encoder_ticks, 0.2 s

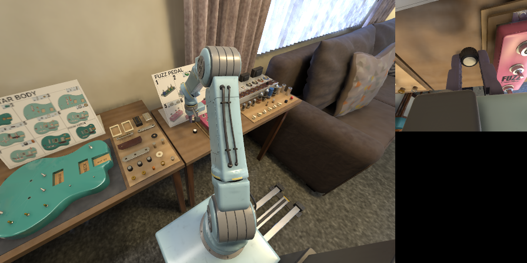R joints 27 39 11 99 -23 51 -24, 561 -170 861, -1 1 -100, 1 -100 -1, 24. Torso joints 461. Camera 7 142 1449, 58 -37 -73, -54 -84 0
2352,2494,2178,3172,1783,2625,1771,24,461

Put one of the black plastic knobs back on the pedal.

2391,2486,2180,3132,1774,2683,1708,15,461
